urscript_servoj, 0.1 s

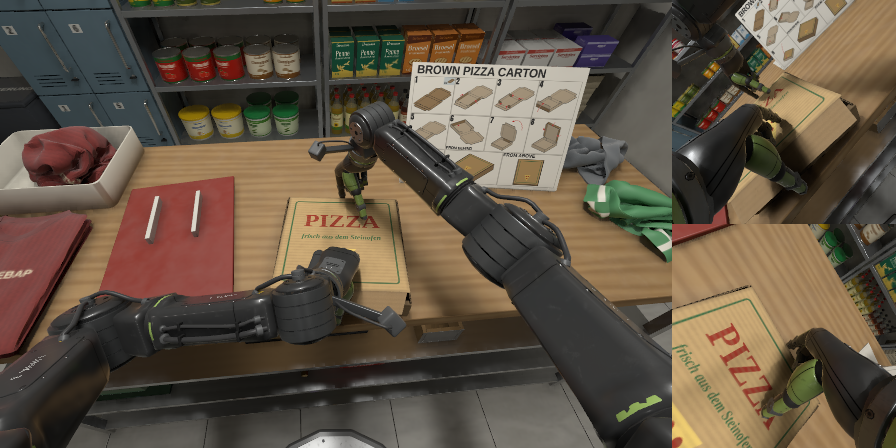R joints 68 4 -56 49 49 -81 13, 609 -37 65, -32 -14 -94, 86 37 -34, 70, tips 15 -12 123, 15 102 125, 6 43 74, -10 40 66, -21 39 60. L joints 46 22 -77 126 8 -93 68, 389 -18 69, 16 -5 -99, -95 28 -16, 71, tips 15 12 123, 15 -105 123, 6 -43 75, -10 -40 66, -22 -39 59. Torso joints 431. Base. Head 0 49. Camera 102 0 577, 66 0 -75, 0 -100 0
servoj([1.1856, 0.0644, -0.9799, 0.8568, 0.8465, -1.4100, 0.2211]) # right
rq_move(69) # right
set_thumb([0.015, -0.012, 0.123]) # right
set_index([0.015, 0.102, 0.125]) # right
set_middle([0.006, 0.043, 0.074]) # right
set_ring([-0.010, 0.040, 0.066]) # right
set_little([-0.021, 0.039, 0.060]) # right
servoj([0.8109, 0.3777, -1.3372, 2.2024, 0.1471, -1.6302, 1.1941]) # left
rq_move(65) # left
set_thumb([0.015, 0.012, 0.123]) # left
set_index([0.015, -0.105, 0.123]) # left
set_middle([0.006, -0.043, 0.075]) # left
set_ring([-0.010, -0.040, 0.066]) # left
set_little([-0.022, -0.039, 0.059]) # left
set_torso([0.431])
set_base([0.000, 0.000, 0.0000])
set_head([-0.0016, 0.8502])

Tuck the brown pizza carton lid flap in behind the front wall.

servoj([1.1781, 0.0744, -0.9803, 0.8821, 0.8447, -1.4181, 0.2315]) # right
set_thumb([0.015, -0.013, 0.123]) # right
set_index([0.015, 0.105, 0.123]) # right
set_ring([-0.010, 0.040, 0.065]) # right
servoj([0.8179, 0.3795, -1.3234, 2.1856, 0.1638, -1.6138, 1.1842]) # left
set_thumb([0.016, 0.012, 0.123]) # left
set_index([0.015, -0.106, 0.124]) # left
set_ring([-0.010, -0.040, 0.065]) # left
set_base([0.000, 0.000, 0.0002])
set_head([0.0008, 0.8484])
